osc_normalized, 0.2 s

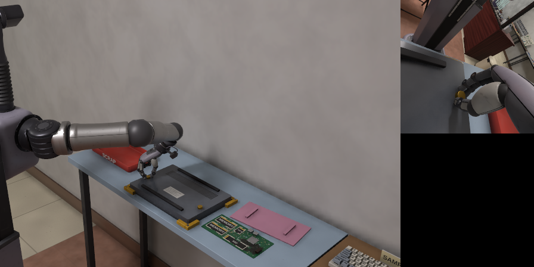R 438 -269 42, 0 0 -100, -59 81 0, 10, tips 13 28 104, 20 50 106, 5 51 105, -8 36 47. Base. Camera -874 -1254 991, 78 45 -43, 51 -86 3

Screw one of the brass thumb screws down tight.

[-0.002, -0.003, 0.000, -0.003, -0.003, -0.650, 1.00, 0.000, 0.000, 0.000, 0.000, 0.000, 0.000, 0.000, 0.000, 0.000, 0.000, 0.000, 0.000, 0.000, 0.000, 0.000]
